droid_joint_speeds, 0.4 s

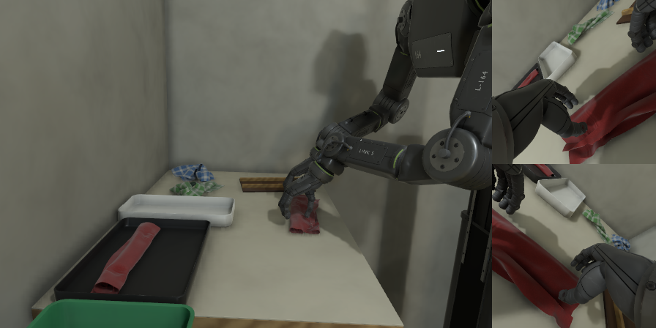R joints -6 39 -40 110 -7 -56 62, 372 -192 31, -1 3 -100, 100 -9 -2, 48, tips 12 9 104, 18 69 105, 3 70 105, -11 70 102, -23 72 92. L joints 12 11 -62 92 -14 -68 63, 392 -31 32, -3 -3 -100, -100 9 2, 35, tips 13 -16 104, 18 -63 105, 4 -64 105, -11 -65 102, -23 -66 92. Torso joints 933. Base. Camera 483 853 373, 5 -97 -24, -100 -6 2

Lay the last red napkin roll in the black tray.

[0.03, -0.02, -0.06, -0.11, -0.04, 0.07, 0.06, 0.41, 0.000, 0.000, 0.000, 0.000, 0.000, 0.000, 0.000, 0.000, 0.000, 0.000, 0.000, 0.000, 0.000, 0.000, 0.000, -0.01, -0.02, 0.00, -0.11, -0.03, 0.09, 0.03, 0.55, 0.000, 0.000, 0.000, 0.000, 0.000, 0.000, 0.000, 0.000, 0.000, 0.000, 0.000, 0.000, 0.000, 0.000, 0.000, -0.001, 0.000, 0.000, 0.000]
